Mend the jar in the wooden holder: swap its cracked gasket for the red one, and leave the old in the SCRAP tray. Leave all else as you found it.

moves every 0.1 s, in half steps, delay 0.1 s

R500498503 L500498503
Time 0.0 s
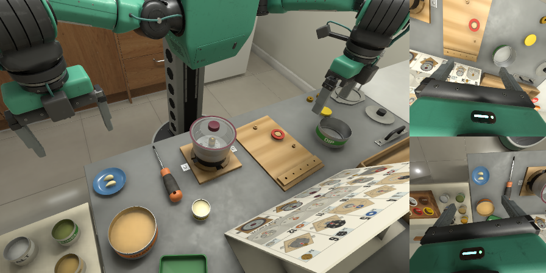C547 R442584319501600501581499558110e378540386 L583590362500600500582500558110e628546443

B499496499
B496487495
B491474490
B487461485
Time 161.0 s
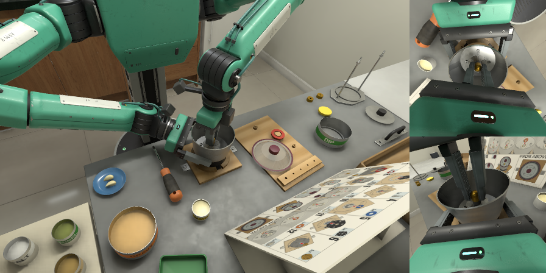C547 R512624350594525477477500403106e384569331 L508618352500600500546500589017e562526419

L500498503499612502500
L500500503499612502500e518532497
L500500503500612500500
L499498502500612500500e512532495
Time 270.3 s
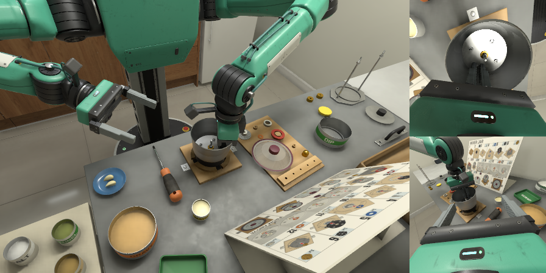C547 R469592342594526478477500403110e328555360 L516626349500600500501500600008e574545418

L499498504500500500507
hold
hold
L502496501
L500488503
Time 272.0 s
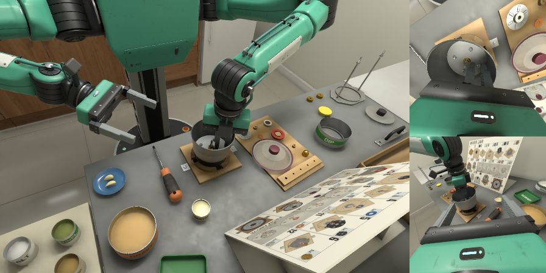C547 R469592342594526478477500403110e328554360 L515623349500600500599500487015e577552419

L500498503500616500500
L500498503500614500500e501518496
L502498501500614500500
L500500503500614500500e501512498
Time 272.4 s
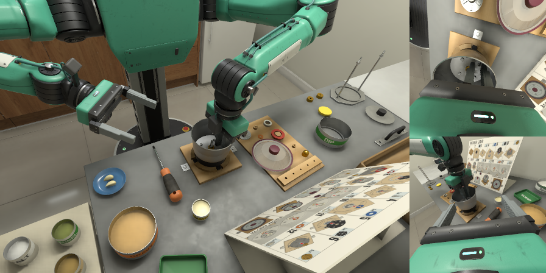C547 R469592342594526478477500403110e328554360 L515622349500600500548500412015e577555419

L500500503500614500500
L500498503500616500500e500512497
L503500503500608500500
L504510501499568502500
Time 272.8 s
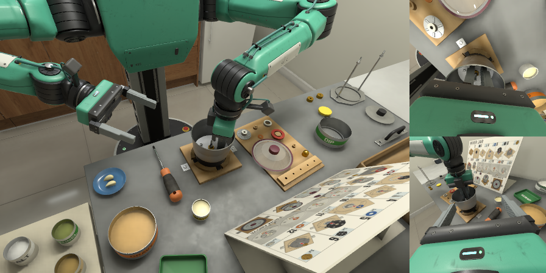C547 R469592342594526478477500403110e328555360 L515623349500600501467501406015e578558418

L504518501
L503514503500504500500
hold
hold
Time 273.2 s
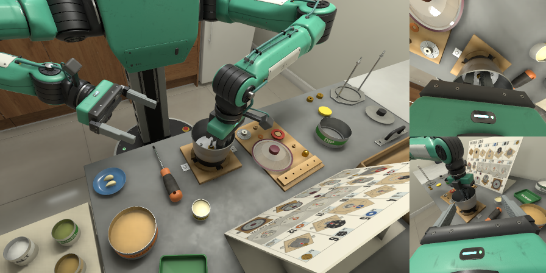C547 R469592342594526478477500403110e328555360 L516625349500600500440500420015e578561418

L500498503498500499485
hold
hold
hold
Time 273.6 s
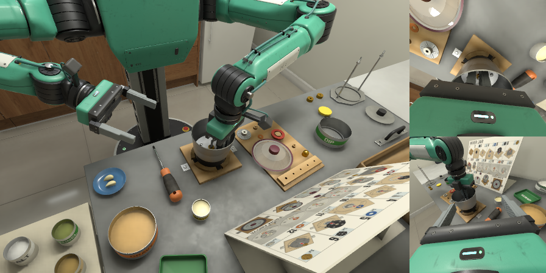C547 R469592342594526478477500403110e328555360 L516626349500600500440500420008e578561418

L503498503500492500500e498498499
L503498503500452500500e497494497
L502498501500410500500
L502498504500390500500e499488502
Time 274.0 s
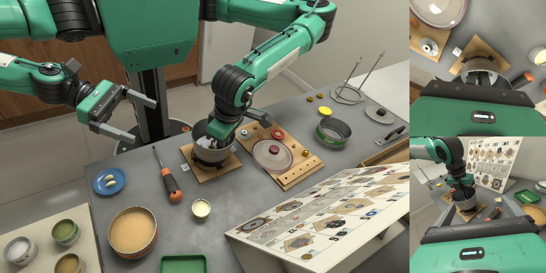C547 R469592342594526478477500403110e328554360 L516626349500600500451500413008e578560418

L502498504500386500500
L502498504500386500500e497488500
L502498504500384500500
L502498504500386500500e497486500
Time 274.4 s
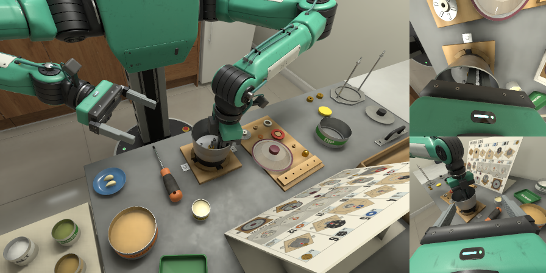C547 R469592342594526478477500403110e328555360 L516626349500600500530500405008e578558418

L502498504500384500500
L502498504500384500500
L502500504500386500500e496488499
L502500504499386502500
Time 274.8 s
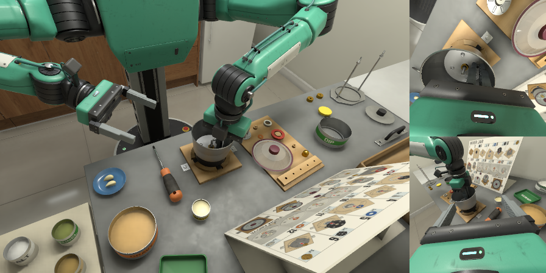C547 R469592342594526478477500403110e328554360 L516625349500600500586500450008e577555418

L499498504499384502500e494486498
L499500504500382503500
L499500504500384503500e494488498
L497500503500384503500
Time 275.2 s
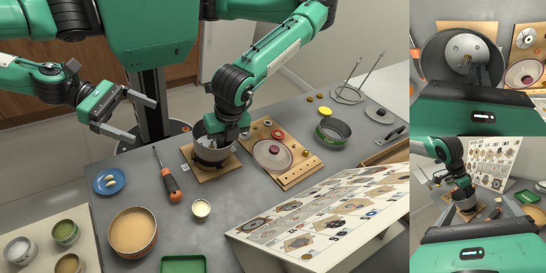C547 R469592342594526478477500403110e328554360 L516625349501600499595499530008e576551418

L497500503497384503500e494484500
L499500504497384503500
L499498504499392502500
L500498503500432500500e494490498
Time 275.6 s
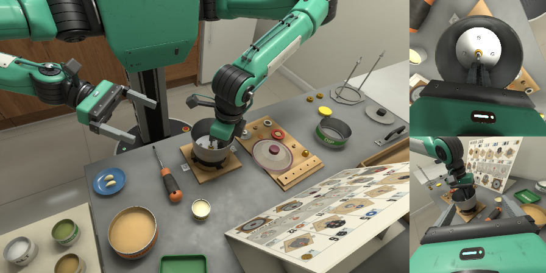C547 R469592342594526478477500403110e328555360 L516626349500600500531500595008e575548419

L500498503500474500500
hold
hold
L500498503500500500510
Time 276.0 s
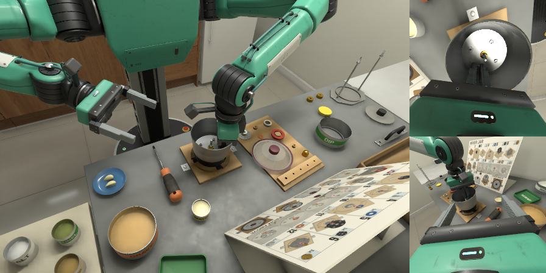C547 R469592342594526478477500403110e328555360 L516626349500600500501500600008e574546418

L500498503500500500507
hold
hold
L500496503
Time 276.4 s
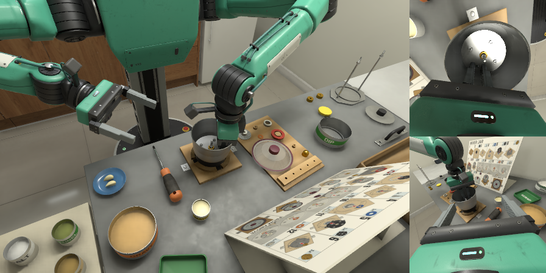C547 R469592342594526478477500403110e328555360 L516626349500600500501500600015e574546418

L497488503
L496478505500508500500
L497482503500548500500
L500492503500590500500e506514500
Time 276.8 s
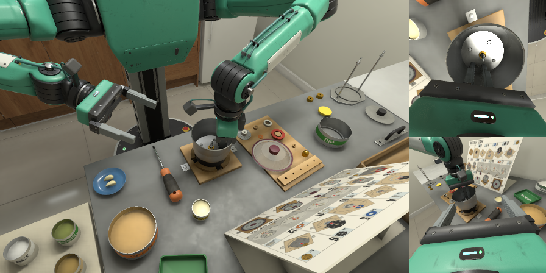C547 R469592342594526478477500403110e328555360 L515623349500600500507500600015e574545419

L500498503500608500500e506518500
L500500503500614500500
L500500503500614500500e505524497
L503498503500614500500
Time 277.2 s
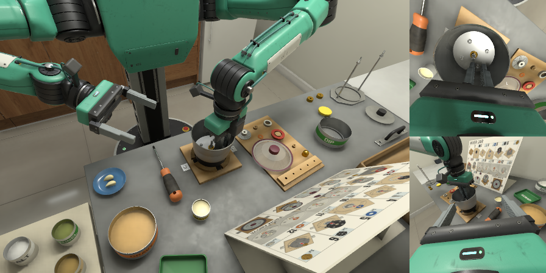C547 R469592342594526478477500403110e328555360 L515623349500600500576500565015e576549419

L500498503500614500500e504518498
L500498503500614500500
L500498503500614500500e503512500
L500500503500614500500
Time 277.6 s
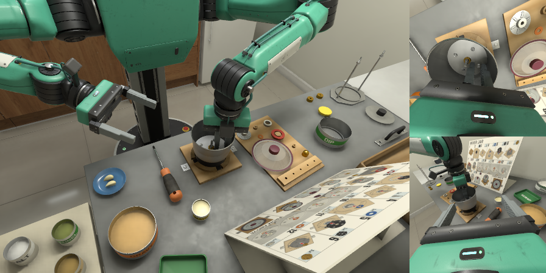C547 R469592342594526478477500403110e328555360 L515622349500600500599500487015e577553419

L500498503500614500500
L502498501500616500500e503514500
L503498503500616500500
L500498503500614500500
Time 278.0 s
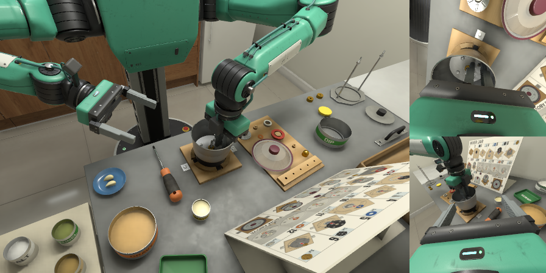C547 R469592342594526478477500403110e328555360 L516623349500600500556500417015e578556419

L500500503500614500500e501512498
L500500503500614500500
L500498503500614500500
L500500503500606500500e500512497
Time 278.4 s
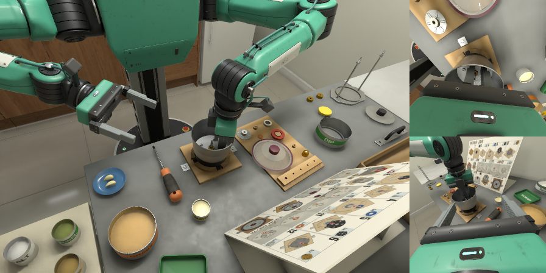C547 R469592342594526478477500403110e328554360 L515623349500600501477501403015e578558418

L504508501500568500500
L504518501500526500500
L503516503
hold
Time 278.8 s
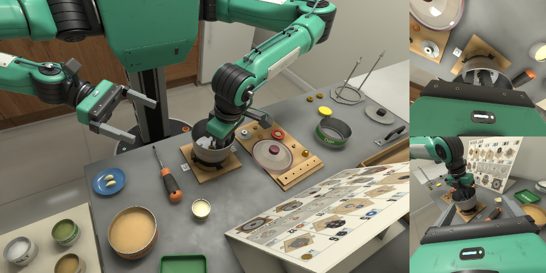C547 R469592342594526478477500403110e328555360 L516625349500600501440501420015e578561418

hold
L502498501497500500485
L502498501
L502498504500500500500
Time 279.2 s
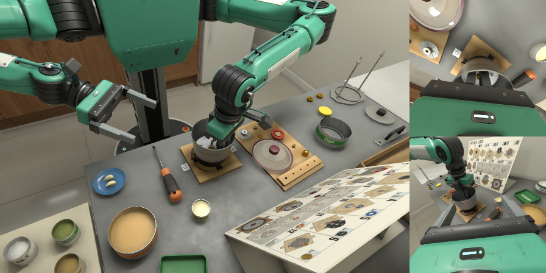C547 R469592342594526478477500403110e328555360 L516626349500600500440500420009e578561418

hold
L502498504500492500500
L500498503500454500500
L500498503500412500500e495494496
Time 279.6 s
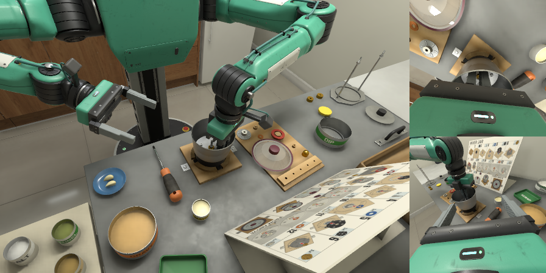C547 R469592342594526478477500403110e328554360 L516626349500600500444500417008e579561418

L502498504500388500500
L502498504500386500500e497486500
L502498504500386500500
L502498504500386500500
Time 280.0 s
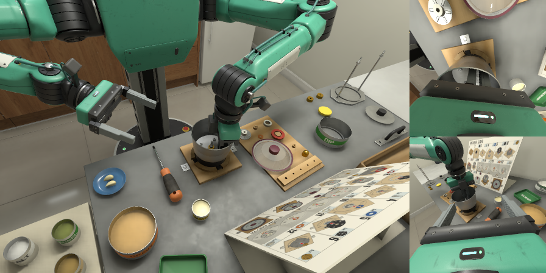C547 R469592342594526478477500403110e328555360 L516626349500600500510500400008e578559419

L502498504500384500500e494492495
L502498504500384500500
L502498504502386501500e496486499
L502498504502386501500
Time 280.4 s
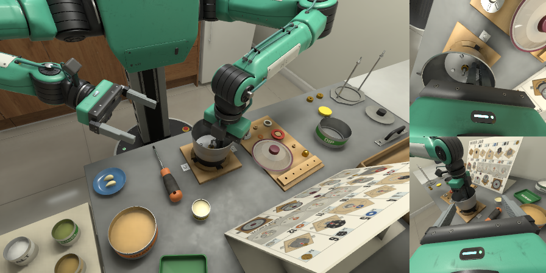C547 R469592342594526478477500403110e328554360 L516625349500600500586500449008e578557418

L502498504500386500500
L500498506500386500500e496488499
L499498504500384503500
L499500504500382503500e496486499
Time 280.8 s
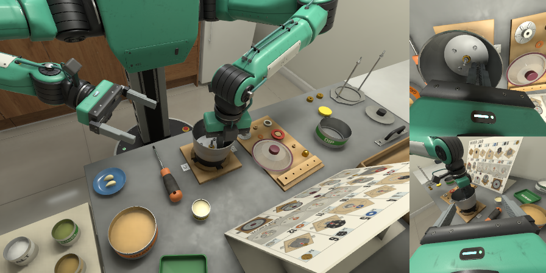C547 R469592342594526478477500403110e328555360 L516625349501600500596499530008e577554418

L497500503499384502500
L497500503499384502500
L499498504497384503500e496484502
L499498504499392502500
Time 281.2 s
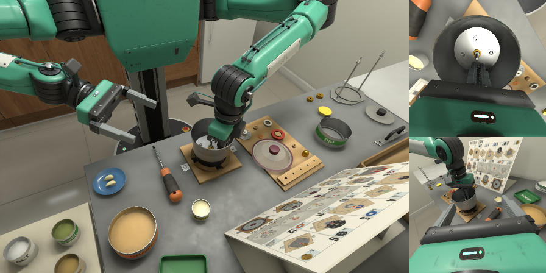C547 R469592342594526478477500403110e328555360 L516626349501600500541499591008e576551418

L500498503500432500500
hold
hold
hold
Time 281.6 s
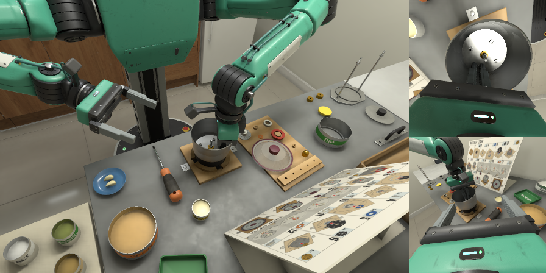C547 R469592342594526478477500403110e328555360 L516626349500600500502500600008e575548418

L500498503499500502510
L500498503499500502507
L500498503500500500500
hold
L499492502
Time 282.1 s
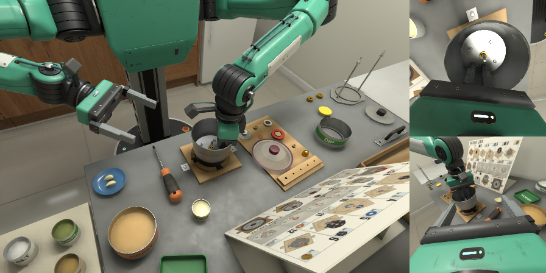C547 R469592342594526478477500403110e328555360 L516626349500600500502500600015e575548419

L497482503
L496478505500524500500
L499488504500570500500e503508500
L500496503500602500500e504516498
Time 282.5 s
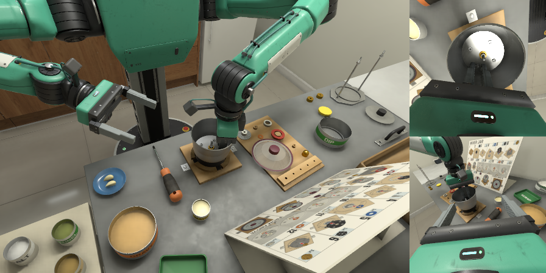C547 R469592342594526478477500403110e328555360 L516623349500600500503500600015e575547419

L500498503500612500500
L500500503500614500500e504520498
L500500503500614500500
L502498501500614500500e503518497
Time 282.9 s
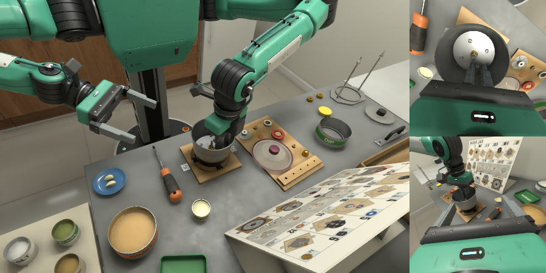C547 R469592342594526478477500403110e328555360 L515623349500600500576500565015e576551419

L502498504500616500500
L502500504500616500500e504514501
L500500503500614500500
L499496502500614500500
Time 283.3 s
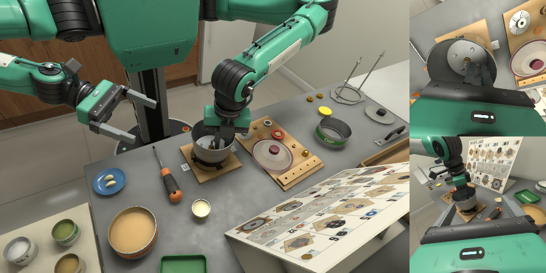C547 R469592342594526478477500403110e328555360 L516623349500600500599500487015e577554419

L500498503500614500500e503512500
L500500503500614500500
L500498503500614500500
L500498503500614500500e501512498
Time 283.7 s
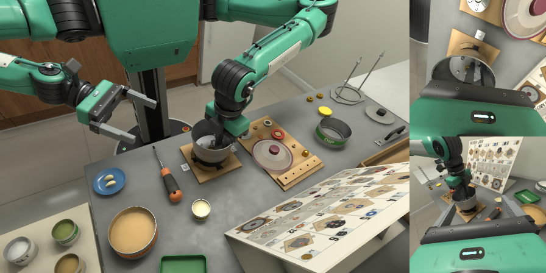C547 R469592342594526478477500403110e328555360 L515623349500600500557500418015e578557419

L503498503500616500500
L502498501500616500500e500512497
L500500503500614500500
L500504503500588500500e500512497
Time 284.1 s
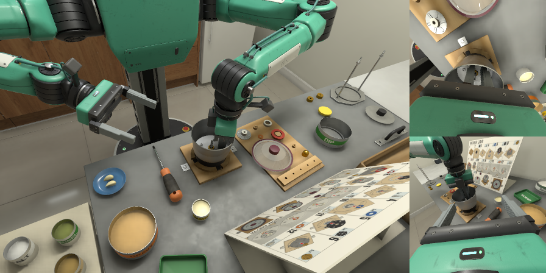C547 R469592342594526478477500403110e328555360 L515623349500600500487500401015e578560418

L504514501499544502500
L504516501499512502500
L503510503
hold
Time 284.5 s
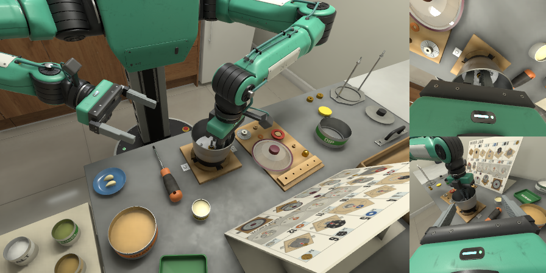C547 R469592342594526478477500403110e328554360 L516625349500600500440500420015e579562418

hold
L502498504500500500485
hold
hold
hold
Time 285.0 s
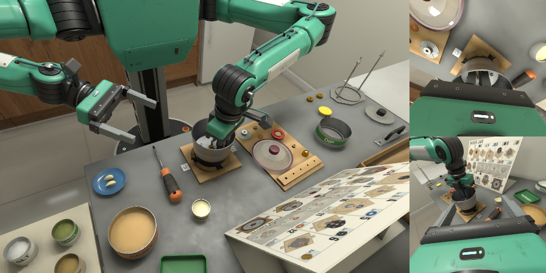C547 R469592342594526478477500403110e328554360 L516625349500600500440500420008e579562418

L502498501500474500500
L502498501500430500500e495494496
L502498501498398499500
L503498503500388500500e497486500
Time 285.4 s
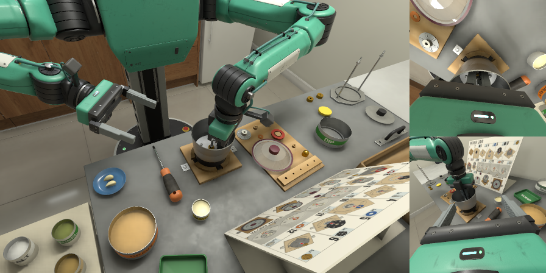C547 R469592342594526478477500403110e328554360 L516625349500600500460500408008e579562418

L503498503500386500500
L502498504500386500500
L502498504501386498500e495492496
L502498504500386500500
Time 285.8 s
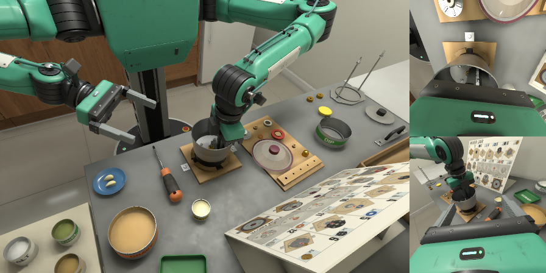C547 R469592342594526478477500403110e328555360 L516625349499600500540500408008e578560419

L502498504500384500500e497486500
L502498504500384500500
L502498504500384500500
L502498504500386500500e497488500
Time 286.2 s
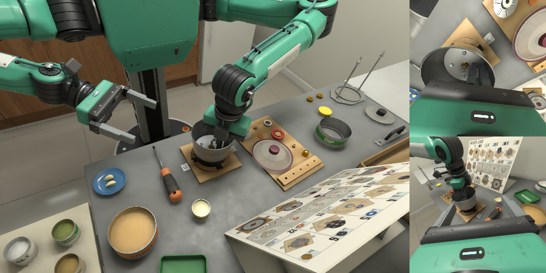C547 R469592342594526478477500403110e328555360 L516625349500600500595500469008e578557418

L500500506500386503500
L498500506500384503500e496488499
L499500504500384503500
L497500503499384502500
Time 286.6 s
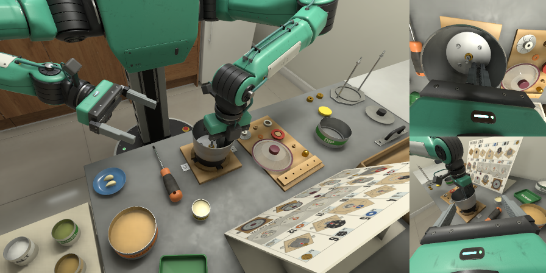C547 R469592342594526478477500403110e328555360 L516625349501600500592500540008e577554418

L499500504499386502500e496488499
L499498504499386502500
L500498503500410500500
L500498503500454500500
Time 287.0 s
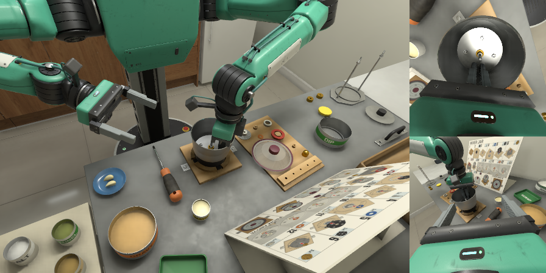C547 R469592342594526478477500403110e328554360 L516625349500600500521500598008e576551419

hold
hold
L500498503500500500510
L500498503500500500507
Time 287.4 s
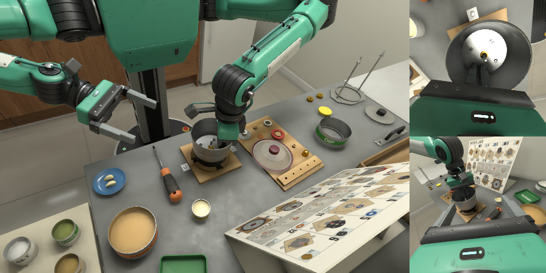C547 R469592342594526478477500403110e328555360 L516625349500600500501500600008e576551418

L500492503
L496466507e496482502
L490440515e498468509
L479450540e503468515
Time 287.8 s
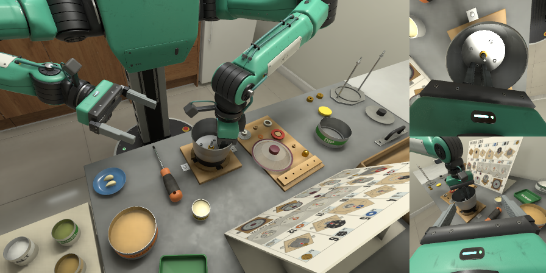C547 R469592342594526478477500403110e328555360 L516623349500600500501500600015e576549419

L471478559500508500500e509480518
L479496547500544500500e509498511
L493498518500584500500e509516502
L502500504502604501500e507522498
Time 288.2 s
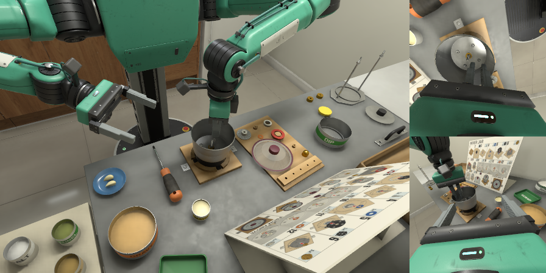C547 R469592342594526478477500403110e328555360 L511616358501600499514500599015e577544422

L502500501502606501500
L500498503500608500500
L500500503500608500500e504522495
L500498503500608500500
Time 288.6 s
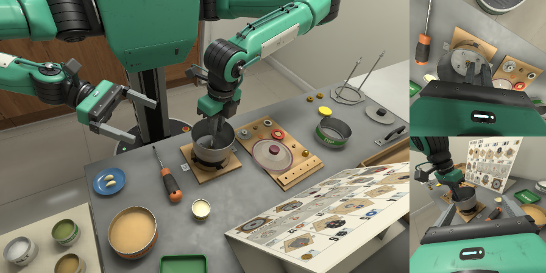C547 R469592342594526478477500403110e328555360 L511617358500600500579500561015e579549422

L500500503500608500500e503518497
L500500503500608500500
L500498503500608500500e503512500
L500498503500608500500
